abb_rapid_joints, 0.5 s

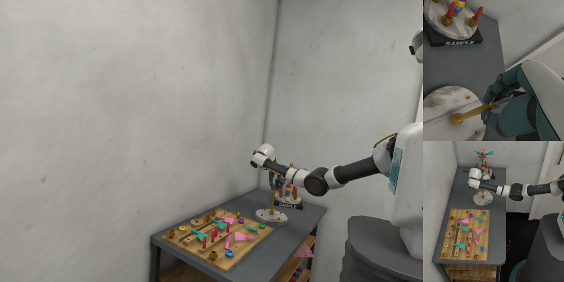R joints 47 25 51 -20 -110 99, 473 -561 174, 0 -1 -100, -58 -81 0, 8, tips 17 36 124, 24 58 125, 6 60 125, -11 43 56, -22 41 51. Torso joints 456. Base. Camera 205 742 545, 46 -88 -12, -88 -47 9
MoveAbsJ [47.3,25.5,50.8,-20.3,-109.6,99.5], vmax, fine, tool0;
g_MoveTo 8.5;
Set_thumb [16.8,35.8,123.9];
Set_index [23.7,58.4,124.8];
Set_middle [6.0,60.2,125.3];
Set_ring [-10.5,42.6,56.3];
Set_little [-21.9,41.4,50.8];
Set_torso [456.3];
Set_base [0.0,0.0,0.0];

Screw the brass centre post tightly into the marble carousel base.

MoveAbsJ [24.6,36.4,84.1,0.9,-93.4,61.1], vmax, fine, tool0;
g_MoveTo 5.8;
Set_thumb [16.5,37.1,123.6];
Set_index [22.4,55.3,122.8];
Set_middle [5.9,60.0,125.9];
Set_ring [-10.3,42.4,56.4];
Set_little [-21.1,40.6,51.2];
